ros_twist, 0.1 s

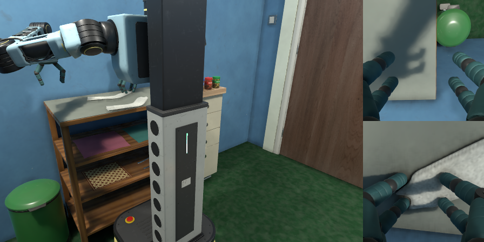R 575 -128 816, 0 0 -100, -17 99 0, 38, tips 19 -27 131, 19 27 131, -19 27 131, -19 -27 131. L 463 308 941, -1 -3 -100, 7 100 -3, 69, tips 19 43 131, 19 -42 131, -19 -42 131, -19 42 131. Base. Camera -754 505 1147, 73 -59 -35, -62 -78 1

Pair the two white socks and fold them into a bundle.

right_twist: {linear: {x: 0.000, y: 0.000, z: -0.003}, angular: {x: 0.00, y: 0.00, z: 0.00}}
right_gripper: {position: 0.037}
right_thumb: {thumb_x: 0.000, thumb_y: 0.026, thumb_z: 0.000}
right_index: {index_x: 0.000, index_y: -0.024, index_z: 0.002}
right_middle: {middle_x: 0.000, middle_y: -0.024, middle_z: 0.002}
right_ring: {ring_x: 0.000, ring_y: 0.028, ring_z: 0.002}
left_twist: {linear: {x: -0.002, y: 0.004, z: -0.002}, angular: {x: 0.00, y: 0.00, z: 0.00}}
left_gripper: {position: 0.070}
left_thumb: {thumb_x: 0.000, thumb_y: 0.000, thumb_z: 0.000}
left_index: {index_x: 0.000, index_y: 0.000, index_z: 0.000}
left_middle: {middle_x: 0.000, middle_y: 0.000, middle_z: 0.000}
left_ring: {ring_x: 0.000, ring_y: 0.000, ring_z: 0.000}
cmd_vel: {linear: {x: 0.000, y: 0.000}, angular: {z: 0.00}}
